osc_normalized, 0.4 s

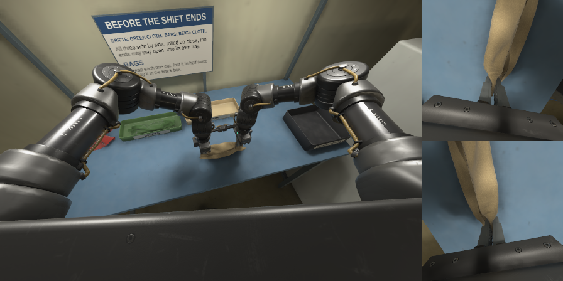R 498 -165 42, 0 0 -100, 98 19 0, 4. L 463 15 42, 0 0 -100, -98 -19 0, 7. Base. Head -3 57. Camera 120 -4 670, 54 -3 -84, -5 -100 0

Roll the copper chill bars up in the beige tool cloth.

[0.000, 0.000, 0.000, 0.000, 0.000, 0.000, 0.98, -0.002, -0.002, 0.002, 0.000, 0.000, 0.000, 0.86, 0.302, -0.001, -0.004, 0.000, 0.000]
